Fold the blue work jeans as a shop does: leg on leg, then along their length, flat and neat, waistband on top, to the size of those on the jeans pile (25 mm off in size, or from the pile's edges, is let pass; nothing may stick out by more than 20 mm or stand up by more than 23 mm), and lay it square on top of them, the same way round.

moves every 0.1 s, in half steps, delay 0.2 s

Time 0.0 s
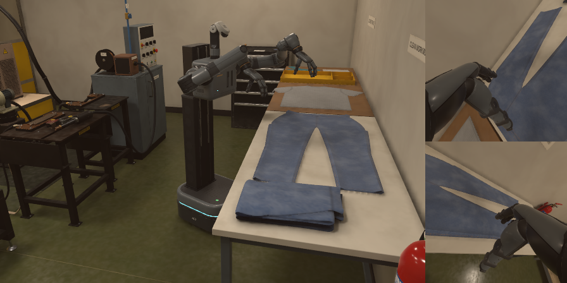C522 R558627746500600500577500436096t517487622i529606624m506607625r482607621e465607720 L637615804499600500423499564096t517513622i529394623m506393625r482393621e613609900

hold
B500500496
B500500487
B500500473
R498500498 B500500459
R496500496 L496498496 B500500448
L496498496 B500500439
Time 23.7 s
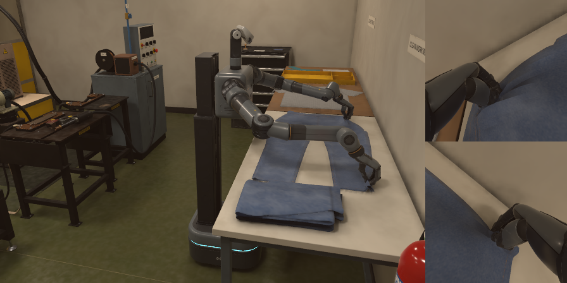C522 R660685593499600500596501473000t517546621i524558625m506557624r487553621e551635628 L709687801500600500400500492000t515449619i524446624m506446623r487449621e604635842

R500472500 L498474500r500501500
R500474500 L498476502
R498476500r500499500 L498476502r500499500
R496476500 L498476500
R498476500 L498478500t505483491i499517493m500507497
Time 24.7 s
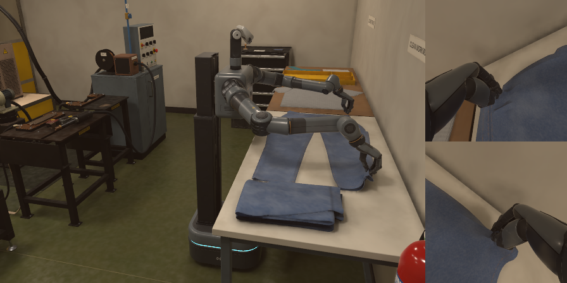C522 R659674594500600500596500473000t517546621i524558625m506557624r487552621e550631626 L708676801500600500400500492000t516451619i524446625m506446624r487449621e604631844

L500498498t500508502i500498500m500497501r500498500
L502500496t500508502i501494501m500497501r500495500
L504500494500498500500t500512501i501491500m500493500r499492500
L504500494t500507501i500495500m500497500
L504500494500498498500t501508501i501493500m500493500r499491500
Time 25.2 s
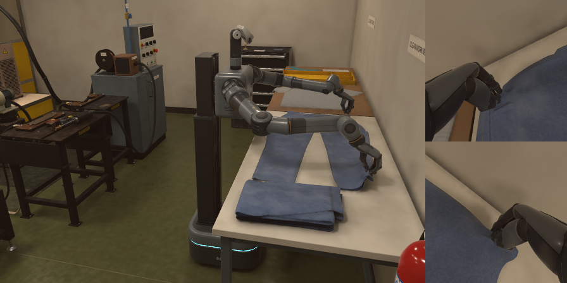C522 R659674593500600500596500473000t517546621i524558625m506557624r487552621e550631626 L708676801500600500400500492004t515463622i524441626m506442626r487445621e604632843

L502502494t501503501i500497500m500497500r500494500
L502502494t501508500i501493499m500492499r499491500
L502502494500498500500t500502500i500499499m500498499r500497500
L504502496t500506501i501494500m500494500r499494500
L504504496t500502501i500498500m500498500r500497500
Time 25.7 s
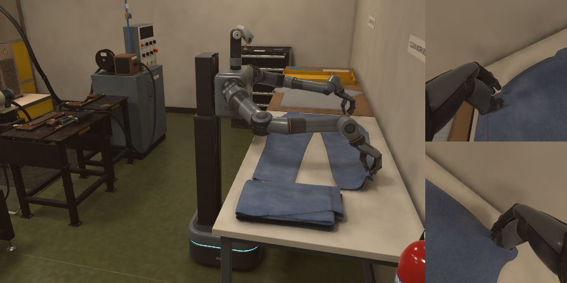C522 R659674593500600500596500473000t517546621i524558625m506557624r487552621e550631626 L710677799501600500400501491024t516474623i525433625m506433625r486433621e605632841

L502504496500498498500t501507501i501493500m500493500r499492500
L500504496t501501500i500499500m500499500r500499500
L502504496t500506500i501494500m500495500r500495500
L502504496500498500500t500501500i500499500m500499500r500499500
L502504496t500506500i501494500m500494500r499494500
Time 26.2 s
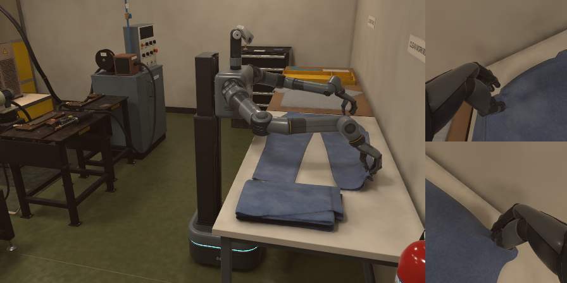C522 R659674593500600500596500473000t517546621i524558625m506557624r487552621e550631626 L710678798501600500401501489035t517479624i526427625m506427625r485427621e606633840

L502504496t500501500i500499500m500499500r500499500
L502504496500498498500t500506500i501494500m500494500r499494500
L502504498t500510500i501490500m500490500r499490500
L502506498t500512500i501489500m500489500r499489500
L502506498
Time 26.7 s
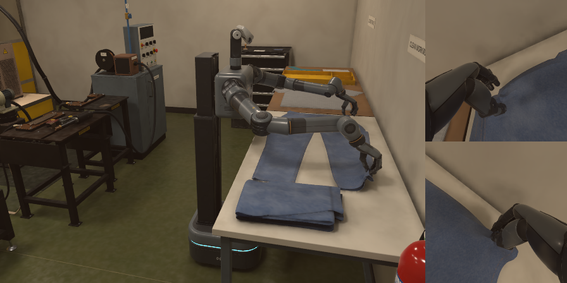C522 R659674593500600500596500473000t517546621i524558625m506557624r487552621e550631626 L711679797502600500401502487048t517485624i527420625m506421625r484420621e607634839

L502506496
L500506498
L500508498
L502510498
L502512498
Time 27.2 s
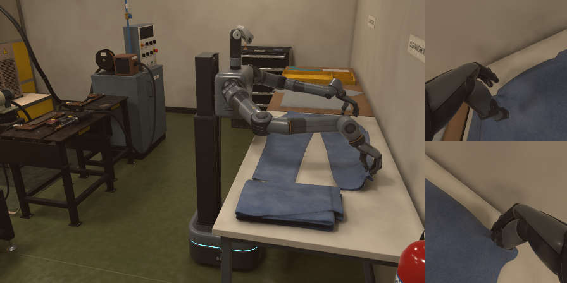C522 R659674593500600500596500473000t517546621i524558625m506557624r487552621e550631626 L712681797502600500401502487068t517496624i527411625m506412625r484411621e607635838

L502512498
L500512498
L500512498
hold
hold
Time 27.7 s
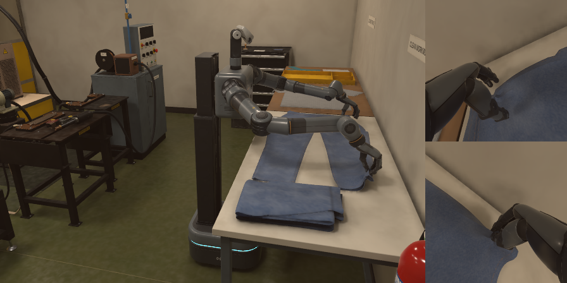C522 R659674593500600500596500473000t517546621i524558625m506557624r487552621e550631626 L712684796502600500401502487068t517496624i527411625m506411625r484411621e607636837

hold
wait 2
L498498502
hold
hold
L500500500
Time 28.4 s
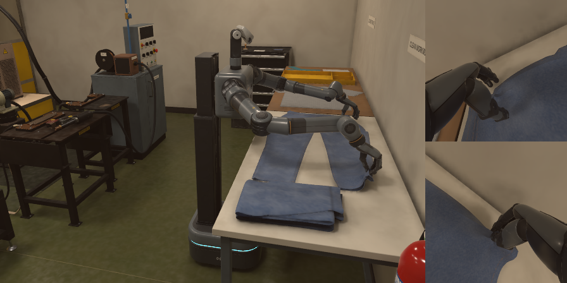C522 R659674593500600500596500473000t517546621i524558625m506557624r487552621e550631626 L712685796502600500401502487068t517496624i527411625m506411625r484411621e607636837

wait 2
L498506498
L496512496
L498514496
L498510498
L498508500
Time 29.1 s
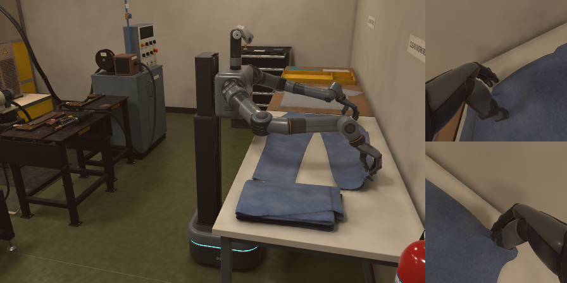C522 R659674593500600500596500473000t517546621i524558625m506557624r487552621e550631626 L712687796502600500401502487068t517496624i527411625m506411625r484411621e607637837

L500508500
L500508500
L500508500
Lt500499500
R500500500
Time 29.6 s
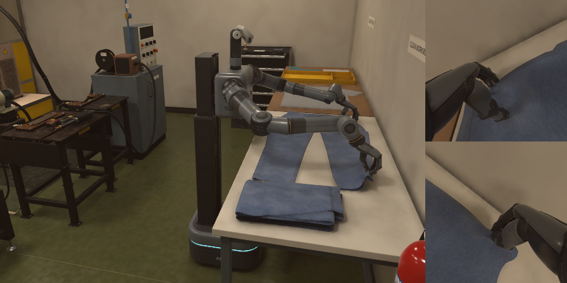C522 R659674593500600500596500473000t517546621i524558625m506557624r487552621e550631626 L712688796502600500401502487068t517496624i527411625m506411625r484411621e607638837

hold
hold
L498506500t501498500i500501500m500502500r500502500
L496506500t501496500m500501500r500505500
L496506500t501485500i500507500m500505499
L496506500t500496500i500503500m500505500r500504500
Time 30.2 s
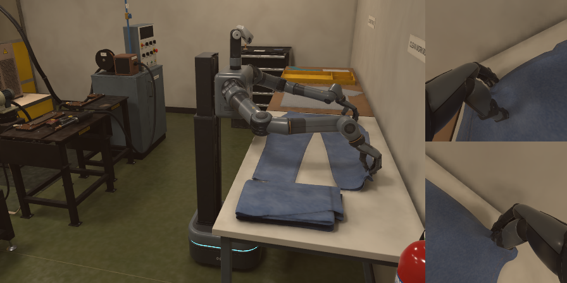C522 R659674593500600500596500473000t517546621i524558625m506557624r487552621e550631626 L711688796502600500401502487067t516495624i527412625m506412625r484412621e607638837

L496506500t500496500i500503500
L496508502t501492500i500504500m500502500r500505500
L496508502t502478497i499512499m500506499
L496508502t503465492i499519497m500510498r500504500
L498508502t503466491i499518496m500512498r501506500e498496506
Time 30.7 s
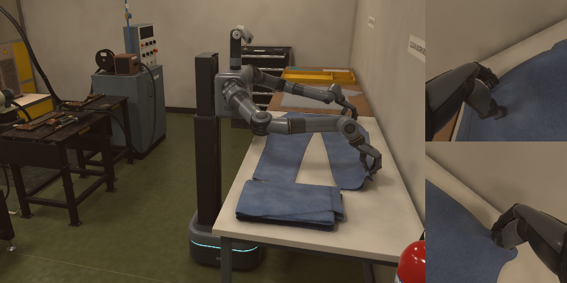C522 R659674593500600500596500473000t517546621i524558625m506557624r487552621e550631626 L710688795502600500401502487053t517488624i527419625m506418625r484419621e606638837

L498504502t501482495i499511498m500510499r501509500
L496502500t499501502i500504500m500507500r501511500
L494500500t497526507i501488503m500496502r500501500
L494502500t498528506i501485503m500493502r500497500
L494502500t499516503i501489502m500495502r500498500
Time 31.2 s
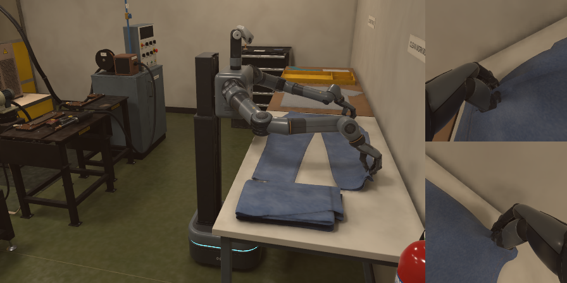C522 R659674593500600500596500473000t517546621i524558625m506557624r487552621e550631626 L710689795502600500401502487007t518459619i525437623m506432623r485431621e605638839

Lt499508502i500495501m500498502
L496506502t499506501
Li500499500
Lt499506501i500501500m500501500
Li500504500
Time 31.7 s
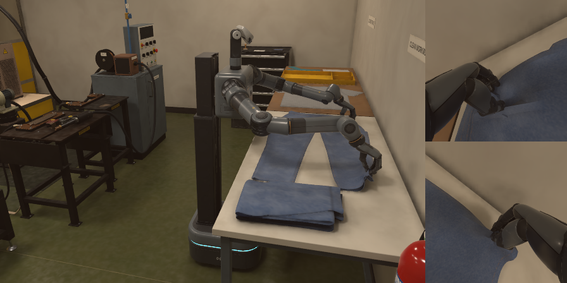C522 R659674593500600500596500473000t517546621i524558625m506557624r487552621e550631626 L708688795503600500401503487035t517477623i526423626m506426626r485428621e605638839

hold
Li500503499m500501499
Lt500505500m500501499
Lm500501499
hold
hold
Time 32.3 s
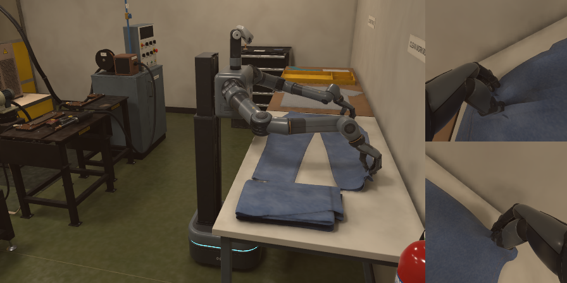C522 R659674593500600500596500473000t517546621i524558625m506557624r487552621e550631626 L708688795502600500401502487034t517479623i526428624m506429624r485428621e605638839

L498506500500500498500t500504500r500501500
L496506500500500494500t500497500i500502500m500501500r500505500
L496508500502500494500t501492499i500504500m500502500
L498508502502500494500t501490498i500505499m500503499
Lt501485497i499508498m500505499r500503500
Lt501488497i499508498m500505499
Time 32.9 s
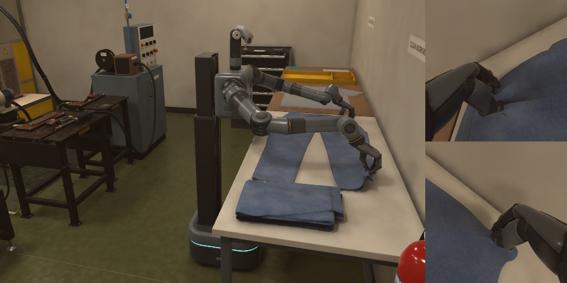C522 R659674593500600500596500473000t517546621i524558625m506557624r487552621e550631626 L708689795506600501401506487024t517472622i525431624m506430624r486433621e604638840

L502506500500500498500t501490498i499507499m500505499r500503500
Lm500504500r500503500
L500502500i500503500m500503500r500504500
Lt500498500i500503500m500503500r500504500
Lm500503500
